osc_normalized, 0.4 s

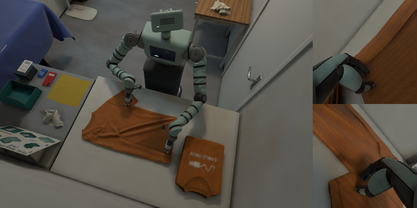R 433 -160 16, 0 0 -100, 100 0 0, 20, tips 13 23 104, 18 56 105, 3 56 105. L 681 219 15, 5 0 -100, -100 0 -5, 20, tips 13 -23 104, 17 -55 105, 4 -55 105. Base. Camera 950 214 1315, -40 -12 -91, -31 95 1

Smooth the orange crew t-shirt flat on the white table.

[-0.030, -0.009, -0.010, 0.000, 0.000, 0.000, 0.50, 0.000, 0.000, 0.000, 0.000, 0.000, 0.000, 0.000, 0.000, 0.000, 0.043, 0.021, 0.003, 0.000, 0.000, 0.000, 0.51, 0.000, 0.000, 0.000, 0.000, 0.000, 0.000, 0.000, 0.000, 0.000, 0.000, 0.000, 0.000]
